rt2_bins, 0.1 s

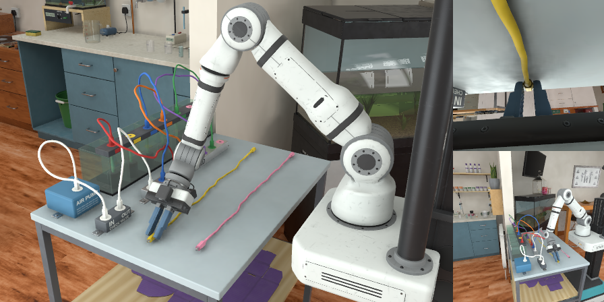R 546 259 16, -3 76 -65, -100 -4 -1, 14. Camera -60 984 671, 44 -79 -42, -87 -50 2

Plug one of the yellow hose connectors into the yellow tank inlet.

0 127 126 138 121 127 129 255
